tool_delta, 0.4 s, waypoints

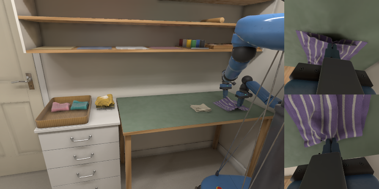R 841 564 1251, -1 100 6, 98 0 20, 6. L 809 563 1436, 4 97 -22, 98 1 19, 3. Base. Camera 620, 1 36 93, 100 -2 0

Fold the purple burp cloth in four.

R502500464500500500498 L492500464500500500498 B500500500
